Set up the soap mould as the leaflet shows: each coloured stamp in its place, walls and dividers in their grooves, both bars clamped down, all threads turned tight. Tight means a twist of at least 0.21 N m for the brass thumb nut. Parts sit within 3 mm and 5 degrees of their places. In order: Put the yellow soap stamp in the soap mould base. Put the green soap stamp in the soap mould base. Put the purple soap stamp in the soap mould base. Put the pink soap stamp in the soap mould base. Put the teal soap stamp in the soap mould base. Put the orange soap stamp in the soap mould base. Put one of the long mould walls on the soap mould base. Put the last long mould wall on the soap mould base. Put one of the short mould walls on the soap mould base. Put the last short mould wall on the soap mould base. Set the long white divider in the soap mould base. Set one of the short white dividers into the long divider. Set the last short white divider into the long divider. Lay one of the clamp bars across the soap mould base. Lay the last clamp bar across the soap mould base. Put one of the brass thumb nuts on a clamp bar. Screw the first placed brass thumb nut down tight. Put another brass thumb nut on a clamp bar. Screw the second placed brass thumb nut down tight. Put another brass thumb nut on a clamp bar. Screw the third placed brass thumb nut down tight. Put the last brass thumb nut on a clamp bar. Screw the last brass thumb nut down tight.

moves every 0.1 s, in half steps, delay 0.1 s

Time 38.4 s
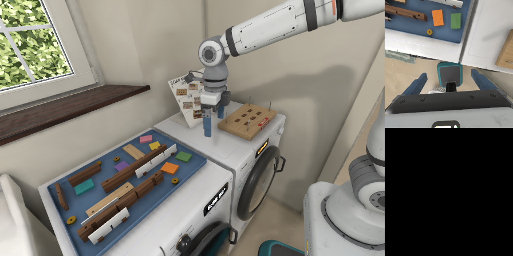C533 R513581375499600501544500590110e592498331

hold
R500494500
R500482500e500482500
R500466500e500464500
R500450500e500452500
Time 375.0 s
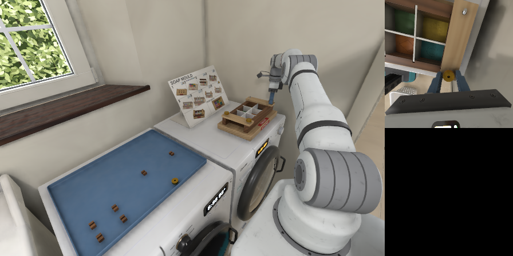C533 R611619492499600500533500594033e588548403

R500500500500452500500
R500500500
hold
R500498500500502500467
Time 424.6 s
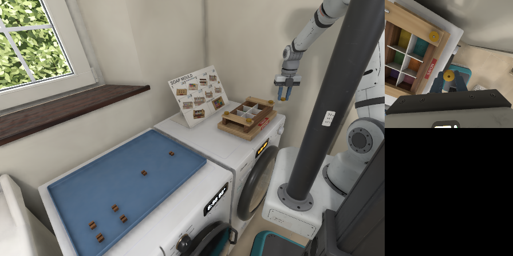C533 R613605470500600500599500485027e614491393

R441488599500468500500
R439488598500468500500
R441488599502466501500
R441490599502466501500
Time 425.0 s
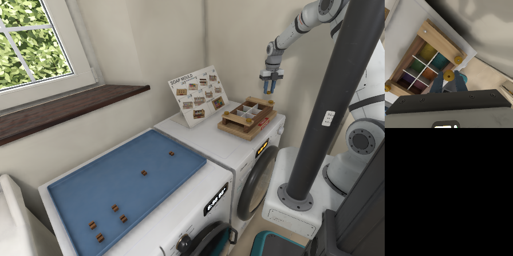C533 R601602490500600499600500508027e609502406

R442490597502468501500
R443496593502470501500
R453510578502476501500
R466524558502482501500
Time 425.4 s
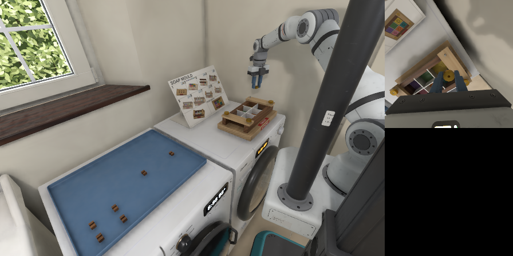C533 R590601510500600499595500530027e603517419

R482534532503490500500
R493536512
R499524502
R501510498500500500500
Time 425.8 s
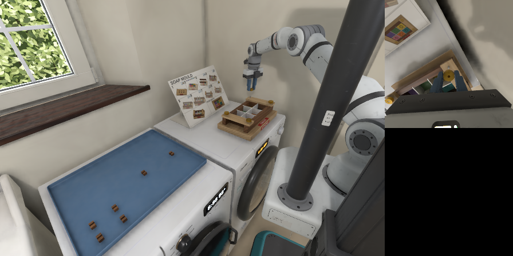C533 R586608515500600500593500536027e600528425

R500500500
hold
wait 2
R501512498
R500526497
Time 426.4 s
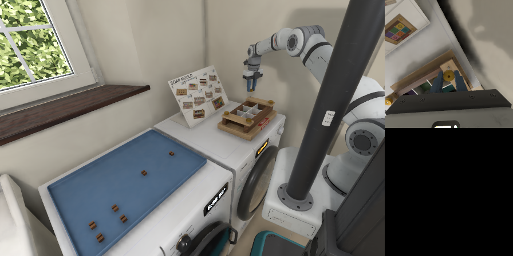C533 R586608515500600500593500536027e600529426

R498534499
R498532499
R500526500
R501518498
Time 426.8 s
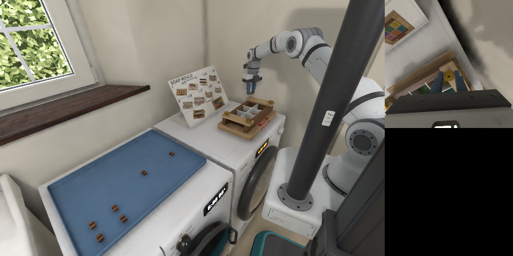C533 R586614515500600500593500536027e600531427

R500514500
R498512499
R498512499
R500512500
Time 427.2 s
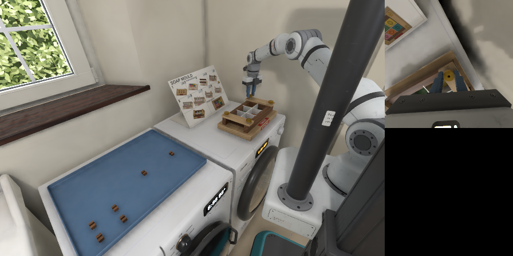C533 R586618515500600500593500536027e600532427

hold
hold
R500506500500544500500
R500506500500588500500
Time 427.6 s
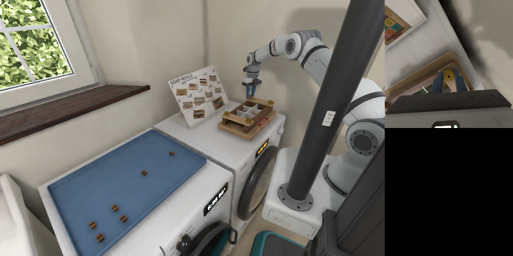C533 R586619515500600501593500536026e600532427

R500506500498610499500
R500506500498612499500
R500506500500614500500
R500506500500614500500
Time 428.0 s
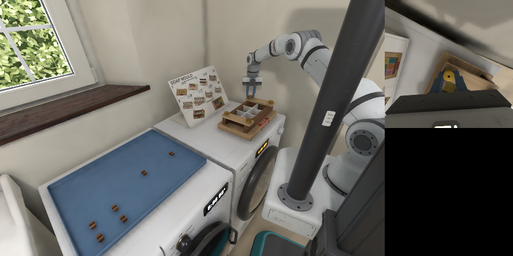C533 R586619515500600500596500471026e600533428

R500506500500614500500
R500506500500614500500
R500506500498614499500
R500506500498614499500
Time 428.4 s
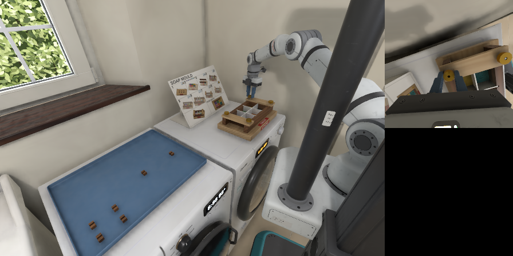C533 R586619515500600500547500412026e600533427

R500506500500614497500
R500506500501614498500
R500506500500612500500
R500506500500612500500
